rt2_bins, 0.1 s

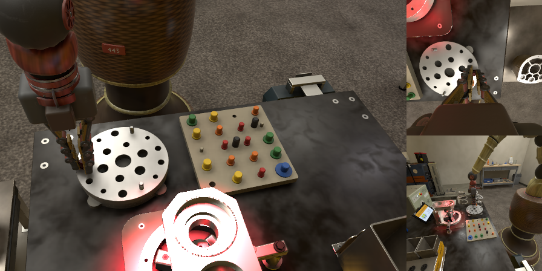R 592 58 56, 0 0 -100, 35 -94 0, 7. Base. Camera 920 265 547, -65 0 -76, -10 99 8

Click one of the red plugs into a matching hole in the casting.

0 128 128 127 128 128 128 255 128 128 128
